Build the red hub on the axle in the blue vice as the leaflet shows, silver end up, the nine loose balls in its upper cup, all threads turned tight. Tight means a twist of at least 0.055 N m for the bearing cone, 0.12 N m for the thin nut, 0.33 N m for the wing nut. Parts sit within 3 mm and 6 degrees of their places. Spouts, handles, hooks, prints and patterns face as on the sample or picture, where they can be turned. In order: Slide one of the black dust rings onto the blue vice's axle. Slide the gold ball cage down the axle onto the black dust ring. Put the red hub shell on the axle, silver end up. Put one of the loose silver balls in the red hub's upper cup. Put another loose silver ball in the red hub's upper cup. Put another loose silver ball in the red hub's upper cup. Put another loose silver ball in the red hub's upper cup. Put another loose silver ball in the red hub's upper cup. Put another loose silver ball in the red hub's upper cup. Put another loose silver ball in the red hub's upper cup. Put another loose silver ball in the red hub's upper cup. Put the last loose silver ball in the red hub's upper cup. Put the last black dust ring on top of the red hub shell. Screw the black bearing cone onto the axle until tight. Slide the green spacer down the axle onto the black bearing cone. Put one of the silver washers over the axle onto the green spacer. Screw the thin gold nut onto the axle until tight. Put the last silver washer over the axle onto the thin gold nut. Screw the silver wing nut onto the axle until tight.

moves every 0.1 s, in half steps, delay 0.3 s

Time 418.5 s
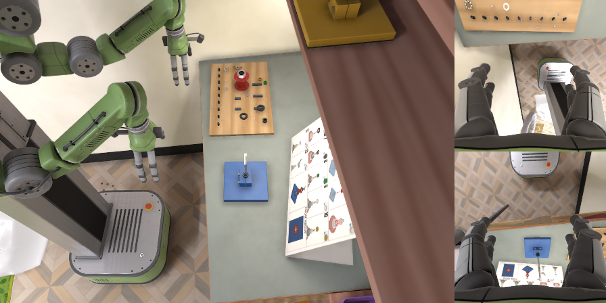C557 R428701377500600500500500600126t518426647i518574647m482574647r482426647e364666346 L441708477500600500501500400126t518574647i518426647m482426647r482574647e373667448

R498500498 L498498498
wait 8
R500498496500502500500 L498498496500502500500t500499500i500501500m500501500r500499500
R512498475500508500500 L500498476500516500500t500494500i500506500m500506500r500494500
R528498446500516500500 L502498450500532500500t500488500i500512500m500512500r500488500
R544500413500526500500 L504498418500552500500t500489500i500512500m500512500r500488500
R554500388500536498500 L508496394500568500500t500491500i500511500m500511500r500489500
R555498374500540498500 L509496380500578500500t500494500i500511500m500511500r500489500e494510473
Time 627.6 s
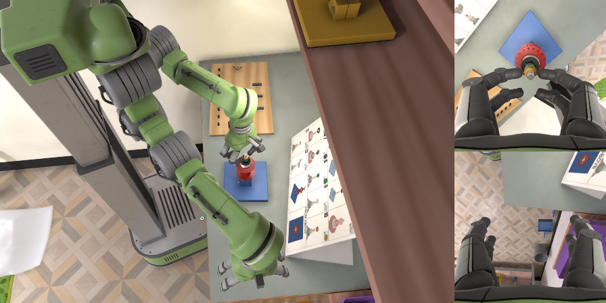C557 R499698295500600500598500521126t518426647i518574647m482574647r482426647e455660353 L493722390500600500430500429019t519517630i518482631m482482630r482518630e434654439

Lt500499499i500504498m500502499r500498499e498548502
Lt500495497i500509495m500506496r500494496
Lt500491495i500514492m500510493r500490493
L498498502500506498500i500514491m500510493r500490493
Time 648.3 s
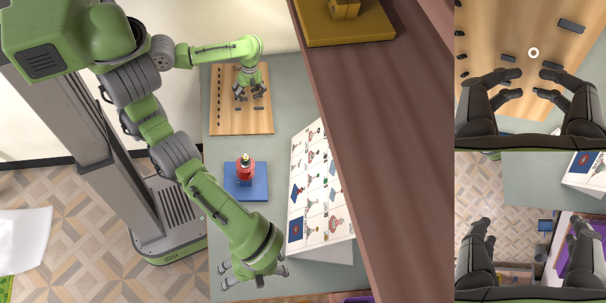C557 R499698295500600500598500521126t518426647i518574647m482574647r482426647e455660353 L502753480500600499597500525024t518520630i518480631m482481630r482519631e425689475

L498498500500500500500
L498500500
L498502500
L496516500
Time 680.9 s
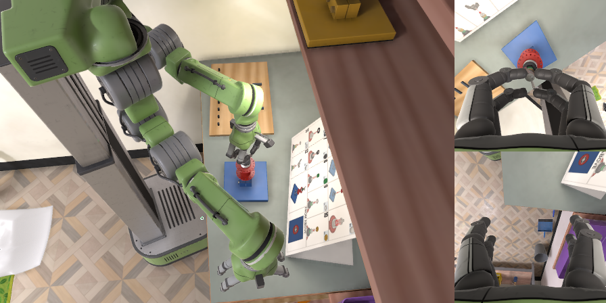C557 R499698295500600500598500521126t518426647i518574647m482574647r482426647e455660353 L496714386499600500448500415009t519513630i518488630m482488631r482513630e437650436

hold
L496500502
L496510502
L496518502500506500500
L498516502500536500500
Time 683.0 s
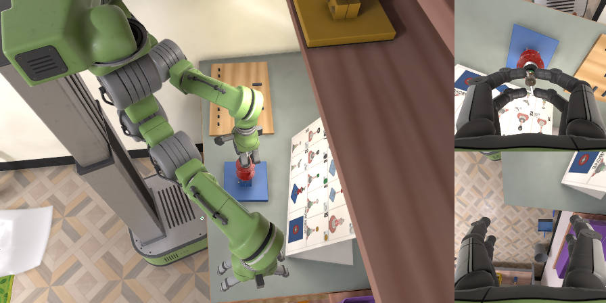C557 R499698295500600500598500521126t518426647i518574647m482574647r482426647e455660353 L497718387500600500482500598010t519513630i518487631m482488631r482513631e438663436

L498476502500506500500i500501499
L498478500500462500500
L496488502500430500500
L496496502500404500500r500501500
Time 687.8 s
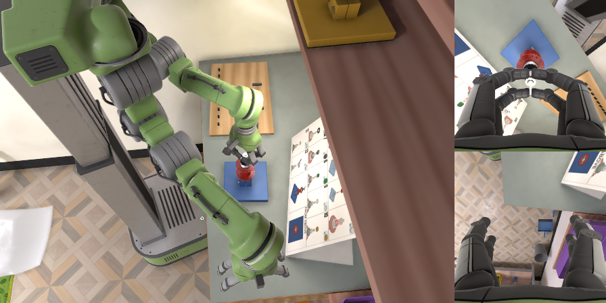C557 R499698295500600500598500521126t518426647i518574647m482574647r482426647e455660353 L497718387500600500430500571000t519507630i518492630m482494630r482508630e437660437

L496498502500554500500
L496498502500556500500
L496498502500552500500
L496498502500532498500
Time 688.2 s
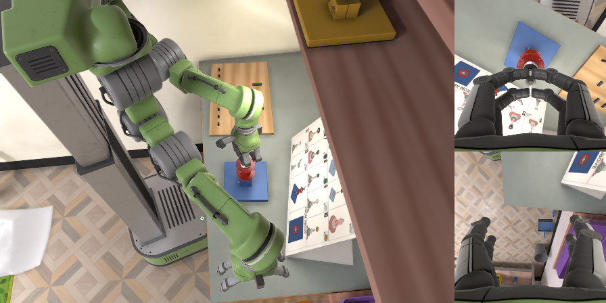C557 R499698295500600500598500521126t518426647i518574647m482574647r482426647e455660353 L497718387500600500463500593000t519507630i518492630m482494630r482508630e437662436

Le507542490
Le509540491
L496498502502500500500
hold
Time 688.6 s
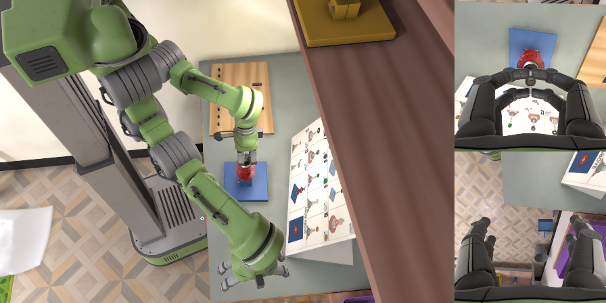C557 R499698295500600500598500521126t518426647i518574647m482574647r482426647e455660353 L497718387500600499492501600000t519507630i518492630m482494630r482508630e437664436

hold
L496498502500516500500
L496498502500534500500
L496498502500544500500
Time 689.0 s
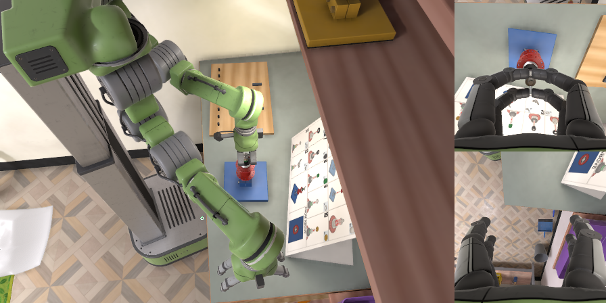C557 R499698295500600500598500521126t518426647i518574647m482574647r482426647e455660353 L497718387500600500492500600000t519507630i518492630m482494630r482508630e437663436

L496498502500544500500
L496498502500544500500
L496498502500542498500
L496498502500526498500
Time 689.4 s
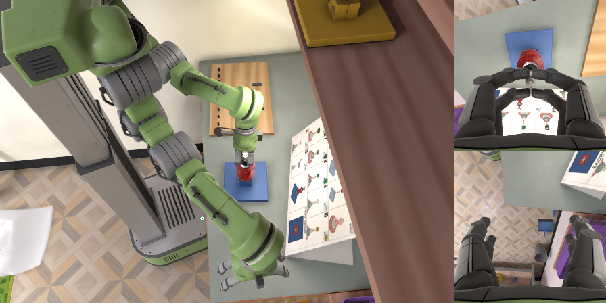C557 R499698295500600500598500521126t518426647i518574647m482574647r482426647e455660353 L497718386500600500513500599000t519507630i518492630m482494630r482508630e438664436

hold
L496498504500500500500
hold
L496498502500502500500
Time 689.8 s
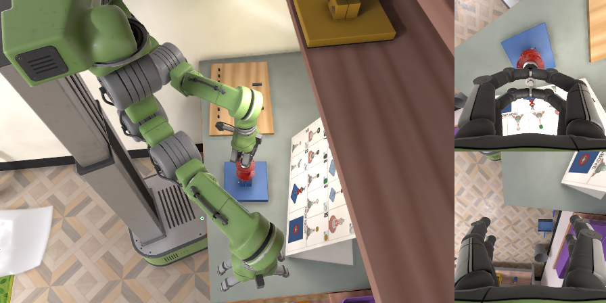C557 R499698295500600500598500521126t518426647i518574647m482574647r482426647e455660353 L497718386500600500539500592000t519507630i518492630m482494630r482508630e437665436

L496498502500518500500
L496498502500534500500
L496498502500542498500
L496498502500544498500
L496498504500544500500
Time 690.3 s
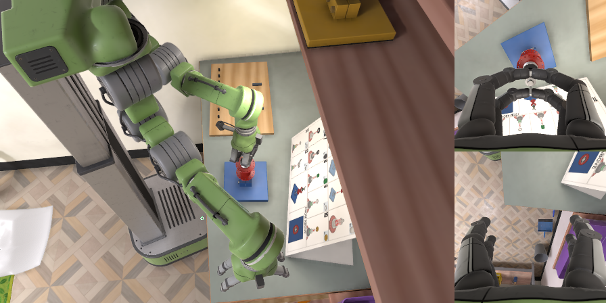C557 R499698295500600500598500521126t518426647i518574647m482574647r482426647e455660353 L497718386500600500545500589000t519507630i518493630m482494630r482508630e438666436

L496498504500540500500
L496498504500526500500
hold
hold
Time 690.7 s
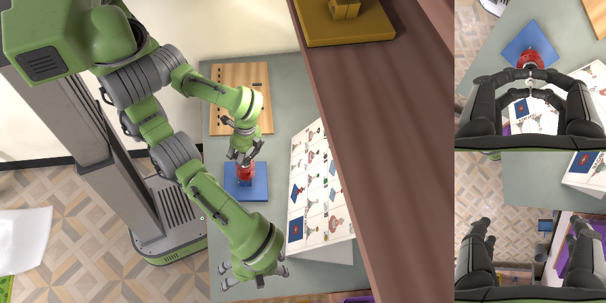C557 R499698295500600500598500521126t518426647i518574647m482574647r482426647e455660353 L496718386500600500570500571000t519507630i518493630m482494630r482508630e438667436

L496498504500518498500
L496498502500536498500
L496498502500542500500
L498498504500542500500
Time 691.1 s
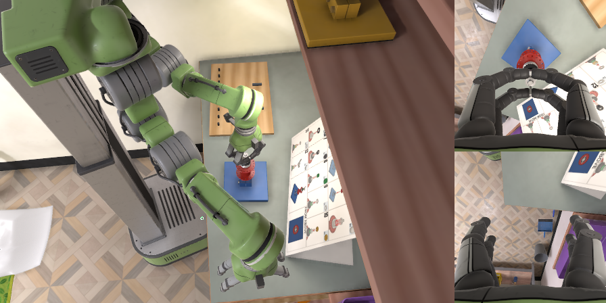C557 R499698295500600500598500521126t518426647i518574647m482574647r482426647e455660353 L496718386500600500578501562000t519507630i518493630m482494630r482508630e438667436

L498498504500544498500
L498498502500542498500
L498498502500526500500
Lt499489491i500517489m500519486r500481487
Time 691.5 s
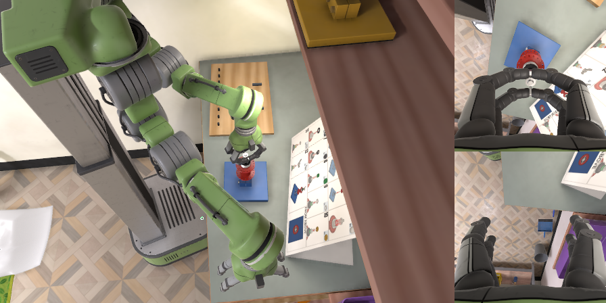C557 R499698295500600500598500521126t518426647i518574647m482574647r482426647e455660353 L496718386500600500593501538000t519507630i518492630m482493630r482508630e438668436

hold
hold
hold
hold
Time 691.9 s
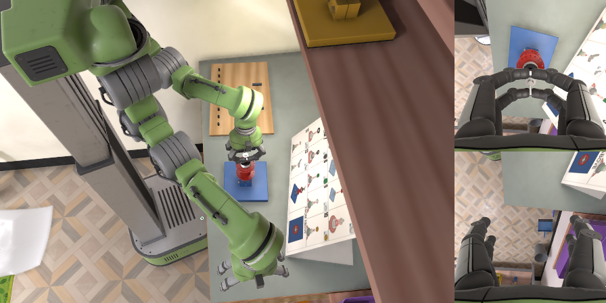C557 R499698295500600500598500521126t518426647i518574647m482574647r482426647e455660353 L496718386500600500598500518000t518507630i518493630m482493630r482508630e438669436

L498498502500518498500
L498498502500536498500
L498498502500544500500
L498498502500544500500
L498498502500544500500
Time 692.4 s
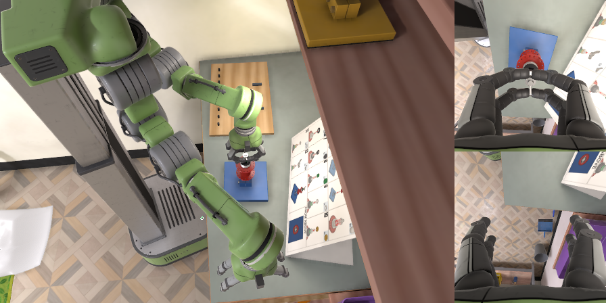C557 R499698295500600500598500521126t518426647i518574647m482574647r482426647e455660353 L496718386500600500599500510000t518507630i518493630m482493630r482508630e438669436

L498498502500542500500
L498498502500526500500
Le500508498
hold
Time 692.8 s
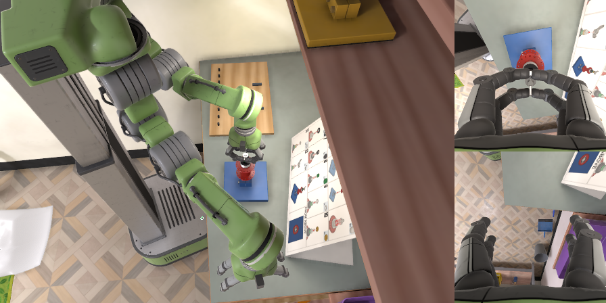C557 R499698295500600500598500521126t518426647i518574647m482574647r482426647e455660353 L496718386500600500597500478000t517507630i518493630m482493630r482508630e438670435

hold
hold
hold
hold
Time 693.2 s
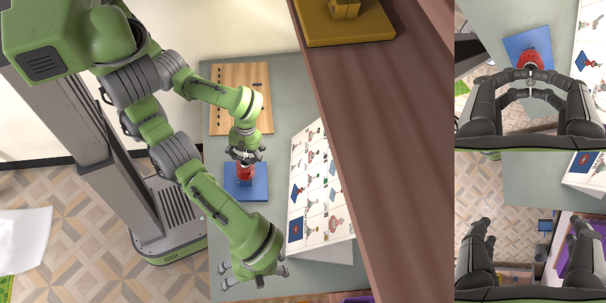C557 R499698295500600500598500521126t518426647i518574647m482574647r482426647e455660353 L496718386500600500596500470000t517507630i518493630m482493630r482508630e438671435

L498498502500518498500
L498498502500536498500
L498498502500544500500
L498498502500544500500
L498498502500544500500
L498498502500542500500
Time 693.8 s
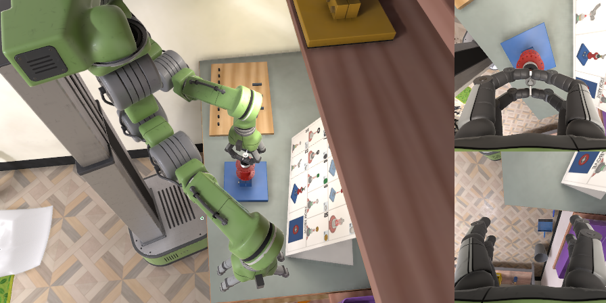C557 R499698295500600500598500521126t518426647i518574647m482574647r482426647e455660353 L496718386500600500589500455000t517507630i518493630m482493630r482508630e438672435

L498498502500526500500
hold
hold
hold
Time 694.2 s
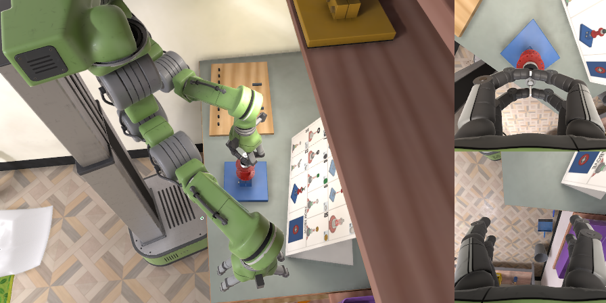C557 R499698295500600500598500521126t518426647i518574647m482574647r482426647e455660353 L496718387500600500571500430000t517507630i518493630m482493630r482508630e439673435

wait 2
L498496502t501492494i499511493m499513491r499487492
L498494502t500498499i500503499m500504499r500497499
L498482502t500501500i500499500m500499500r500501500
L498474502500496498500t500502500
L498474500500468498500t500502499i500498499m500498499r500502499
L496488500500436500500t500503499i500497499m500498499r500503499
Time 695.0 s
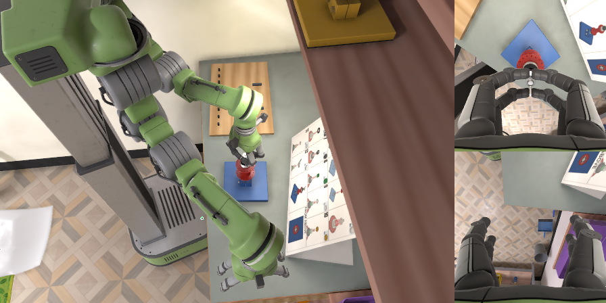C557 R499698295500600500598500521126t518426647i518574647m482574647r482426647e455660353 L496718387499600500571501429000t518508630i518492631m482493631r482508631e439673435

L496498502500410500500t500503500i500496500m500495500r500503500e502490500
L498500502500394500500t500502501m500496500
L498498502498386500500i500498501
L498498502498384500500t501501501
